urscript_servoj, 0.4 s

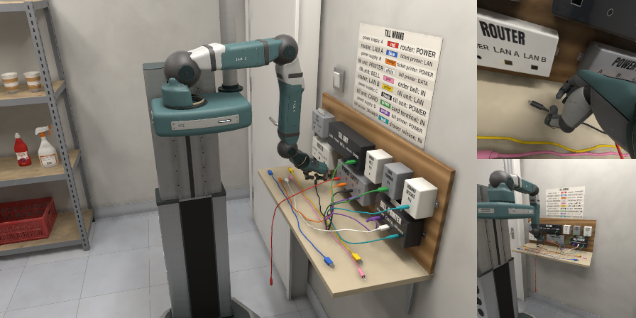R joints -96 78 104 -47 38, -30 508 915, -39 18 -90, 39 92 1, 10, tips 18 29 106, 17 65 108, 6 44 74. Torso joints 936. Base. Camera 1279 -109 1664, -89 20 -41, 23 97 -3
servoj([-1.6828, 1.3695, 1.8131, -0.8192, 0.6602])
rq_move(229)
set_thumb([0.018, 0.029, 0.106])
set_index([0.017, 0.065, 0.108])
set_middle([0.006, 0.044, 0.074])
set_torso([0.936])
set_base([0.000, 0.000, 0.0000])

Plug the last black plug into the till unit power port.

servoj([-1.6865, 1.3836, 1.8078, -0.8386, 0.7277])
rq_move(230)
set_base([0.000, 0.000, 0.0002])
